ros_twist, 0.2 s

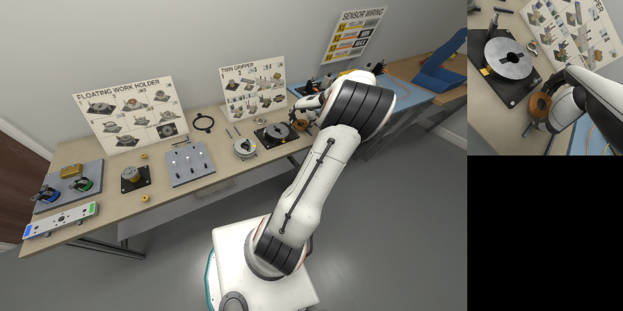R 599 -409 893, 4 -21 -98, 90 44 -6, 71, tips 22 19 176, 34 111 178, 9 110 178, -14 61 80, -31 59 72. Base. Camera 15 135 1478, 60 -15 -78, -24 -97 0

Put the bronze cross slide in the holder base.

twist: {linear: {x: 0.000, y: 0.030, z: 0.106}, angular: {x: 0.09, y: -0.02, z: -0.58}}
gripper: {position: 0.056}
thumb: {thumb_x: 0.000, thumb_y: 0.000, thumb_z: 0.000}
index: {index_x: 0.000, index_y: 0.000, index_z: 0.000}
middle: {middle_x: 0.000, middle_y: 0.000, middle_z: 0.000}
ring: {ring_x: 0.000, ring_y: 0.000, ring_z: 0.000}
little: {little_x: 0.000, little_y: 0.000, little_z: 0.000}
cmd_vel: {linear: {x: 0.000, y: 0.000}, angular: {z: 0.00}}
